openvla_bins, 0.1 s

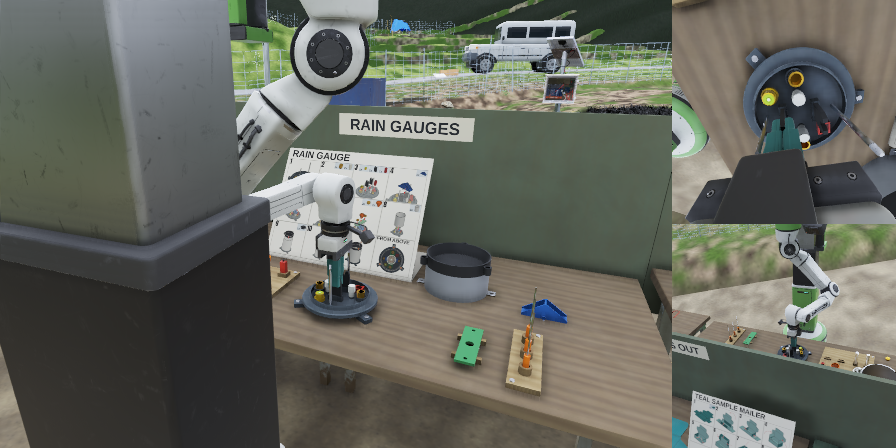R -1 137 1080, 0 95 32, 42 -30 86, 5. Base. Camera 548, 0 -95 -33

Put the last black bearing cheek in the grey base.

128 129 128 128 128 128 1 128 128 128
